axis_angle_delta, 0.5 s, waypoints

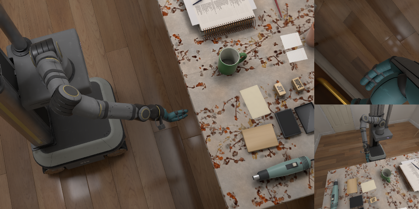R 518 -295 675, 100 1 -8, -8 1 -100, 26, tips 13 20 105, 18 59 105, 3 59 105. Camera 307 -861 2372, 6 35 -94, 96 -27 -4

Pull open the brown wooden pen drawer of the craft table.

position: 6.1 -0.7 -0.5; rotation: -0.02 -1.00 -0.06 10.5; gripper: 2.7; thumb: 0.0 0.0 0.0; index: 0.0 0.0 0.0; middle: 0.0 0.0 0.0
